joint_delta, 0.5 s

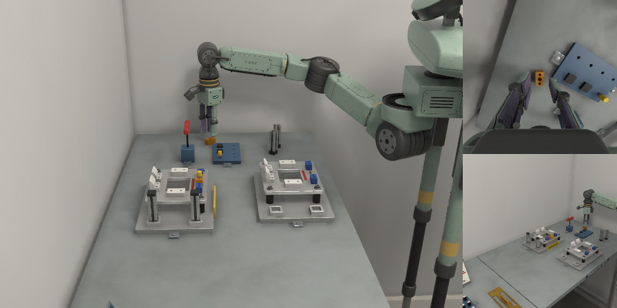R joints 58 105 -85 70 -78 100 -24, 790 -231 53, 0 0 -100, -60 80 0, 34. Torso joints 569. Base. Camera 527 1350 669, 11 -91 -40, -99 -12 -1

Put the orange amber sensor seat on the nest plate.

R504487491514491484512500 B500500500
